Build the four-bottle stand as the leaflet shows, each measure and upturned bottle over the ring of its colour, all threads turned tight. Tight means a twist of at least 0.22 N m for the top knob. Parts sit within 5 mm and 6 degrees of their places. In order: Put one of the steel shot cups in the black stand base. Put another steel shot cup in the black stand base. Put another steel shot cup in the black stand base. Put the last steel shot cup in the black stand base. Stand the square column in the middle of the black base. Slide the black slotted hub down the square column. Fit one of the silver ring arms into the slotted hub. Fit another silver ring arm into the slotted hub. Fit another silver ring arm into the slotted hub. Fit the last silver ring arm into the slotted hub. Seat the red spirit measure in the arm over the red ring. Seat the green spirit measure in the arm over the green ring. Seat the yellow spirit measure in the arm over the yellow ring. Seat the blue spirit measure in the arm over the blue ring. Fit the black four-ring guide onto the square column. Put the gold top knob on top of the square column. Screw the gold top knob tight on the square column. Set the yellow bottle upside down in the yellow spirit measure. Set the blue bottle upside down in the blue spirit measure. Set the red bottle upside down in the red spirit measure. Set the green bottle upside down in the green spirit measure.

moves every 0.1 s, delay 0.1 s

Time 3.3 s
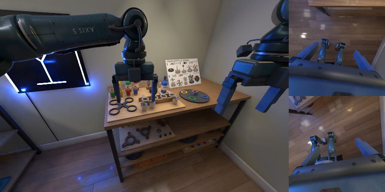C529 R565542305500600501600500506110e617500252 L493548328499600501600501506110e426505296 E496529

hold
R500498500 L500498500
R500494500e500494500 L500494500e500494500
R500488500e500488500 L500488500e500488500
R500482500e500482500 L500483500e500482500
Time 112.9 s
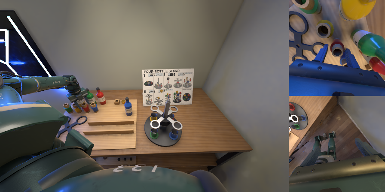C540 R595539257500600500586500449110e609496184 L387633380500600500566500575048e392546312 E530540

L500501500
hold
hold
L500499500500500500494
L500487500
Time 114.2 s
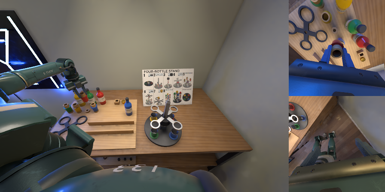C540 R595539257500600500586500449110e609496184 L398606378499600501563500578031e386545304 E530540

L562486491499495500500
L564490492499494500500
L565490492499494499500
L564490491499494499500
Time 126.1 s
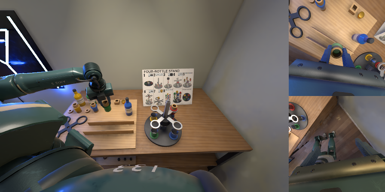C540 R595539257500600500586500449110e609496184 L448599351492598520594501533032e385544303 E530540

Re500500499 L563497481500518500500e534493545
L563497480500518500500
L562497480500518499500
L563498480499518499500
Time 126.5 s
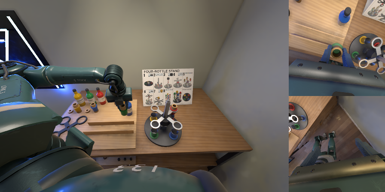C540 R595539257501600500586500449110e609496184 L475598343497598521600501508032e399541321 E530540

L563498482499518500500
L563497482499518500500e562491532
L562498481500518500500
L552502484500515499500
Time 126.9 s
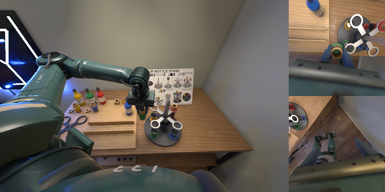C540 R595539257501600500586500449110e609496184 L501597336502598520598501482032e423538336 E530540

L539507488500511499500
L520511494500506499500
L506513498
L500509500
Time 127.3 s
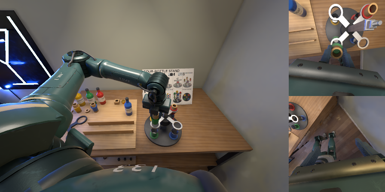C540 R595539257500600500586500449110e609496184 L515600331506598520595501469032e440538342 E530540

hold
hold
hold
L501505503
L503510505
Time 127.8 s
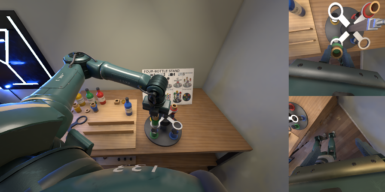C540 R595539257500600500586500449110e609496184 L515602331506598520595501469032e440540342 E530540

L503511504
L501508501
L500508500
L500508499
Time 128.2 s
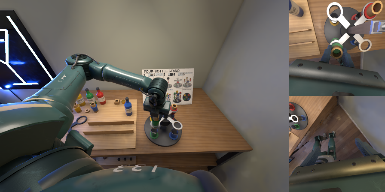C540 R595539257500600500586500449110e609496184 L516606333506598520595501469032e441542342 E530540

L500505500
hold
L500500500
hold
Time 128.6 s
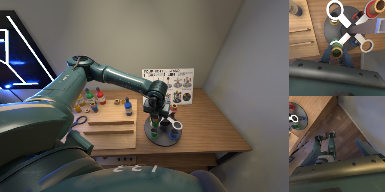C540 R595539257500600500586500449110e609496184 L516608333506598520595501469032e441543342 E530540

L500502500
L500509500
L500517499
L500519499
L501515500500500500518
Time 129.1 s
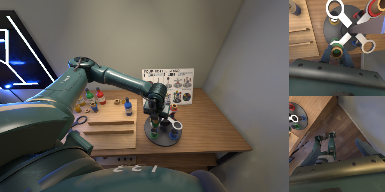C540 R595539257500600500586500449110e609496184 L516612333506598520595501469032e442545342 E530540

L500508500
hold
hold
L500498500
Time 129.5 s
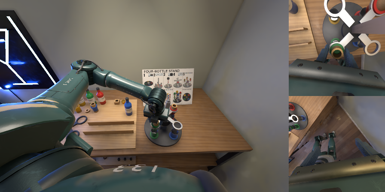C540 R595539257500600500586500449110e609496184 L516616333506598520595501469050e442547342 E530540

L500487499
L498473498500499500500
L488460499499497500500e485478497
L475457503499493500500
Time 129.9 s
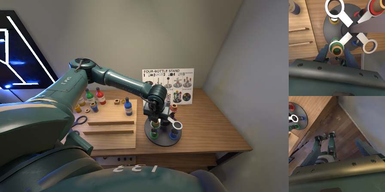C540 R595539257500600500586500449110e609496184 L516610332506598520595501469050e441544342 E530540

L460471510498488500500
L447491516498483501500
L441503519497481501500
L441508519497481501500
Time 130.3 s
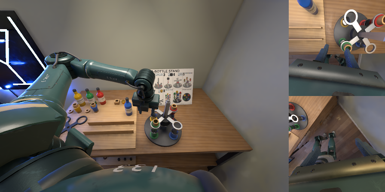C540 R595539257500600500586500449110e609496184 L500599336503598519599500485050e425539337 E530540

L441509520497481500500
L441509520498481500504
L441508520498481500500
L441508520498482500500
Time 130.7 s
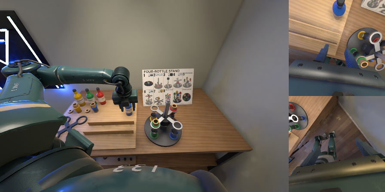C540 R595539257500600500586500449110e609496184 L475602344498599514599500512050e402542324 E530540

L441508520498481500500
L442509520498481500500
L442509521498481499500
L442508521498482499500
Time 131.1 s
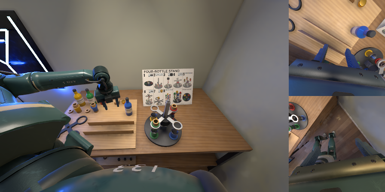C540 R595539257500600500586500449110e609496184 L450606352495599510592500539054e388544308 E530540

Re500500500 L441508520498482499500e487504476
L441508520499481499500
L441509521499481499500
L441509520498481499500
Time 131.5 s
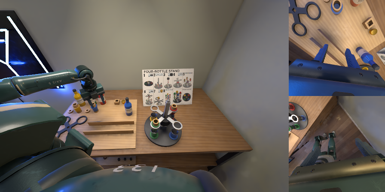C540 R595539257500600500586500449110e609496184 L425609360496600506578500562054e383545298 E530540

L441508521498481499500
L441508521499482499500
L441508521499482499500
L441509521499481498500
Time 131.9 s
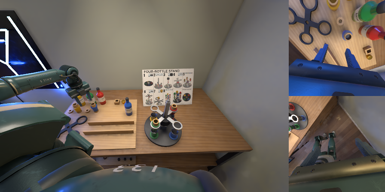C540 R595539257500600500586500449110e609496184 L400613369497600502559501581054e382544297 E530540

L443509520500482498500
L446509519500483499500
L462513514500488500500
L478516509500493500500
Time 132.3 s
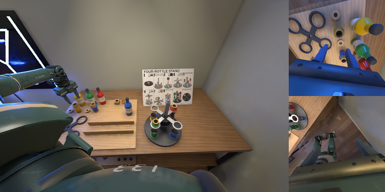C540 R595539257500600500586500449110e609496184 L377616376500600500536500593054e386544304 E530540

L491512504500497500500
hold
hold
hold
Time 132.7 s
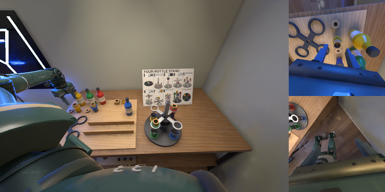C540 R595539257500600500586500449110e609496184 L371621379501600500530500595054e389545309 E530540

L500508501
L500516501
L500524501500500501500
L500526501
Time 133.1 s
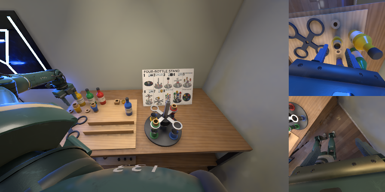C540 R595539257500600500586500449110e609496184 L371624379500600500530500595054e390546310 E530540

L500523500
L500517500501499500472
L500509500
L500504501500500500500
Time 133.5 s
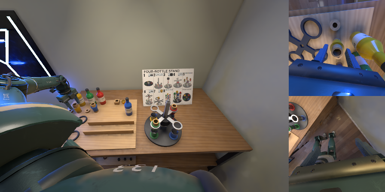C540 R595539257500600500586500449110e609496184 L371633379500600500530500596050e393548313 E530540

hold
L500500500
hold
L500498500500500500494
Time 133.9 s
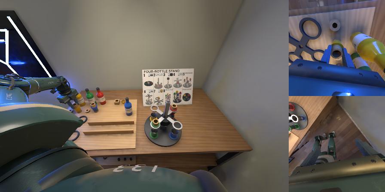C540 R595539257500600500586500449110e609496184 L371634379499600500530500596031e393548314 E530540

L501486500
L504474497500499500500
L516472486500494500500
L529477475500488499500e475494461
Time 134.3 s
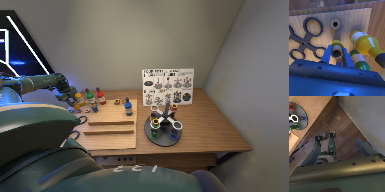C540 R595539257500600500586500449110e609496184 L372627378499600500528500596031e391546311 E530540

Re500503500 L540483467500484499500e476499456
L547487461500481499500e481500456
L553489462499479499500e487500466
L557489465499478499500e492500477
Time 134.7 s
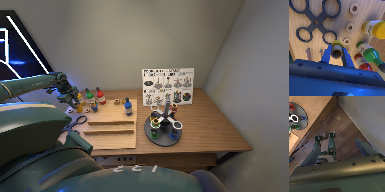C540 R595539257501600500586500449110e609496184 L389620364499600501504499600031e381545294 E530540

L561489474499478499500e497500491
L563489482498478499500e501499505
L565489491498478498500e507500520
L566489498499478499500
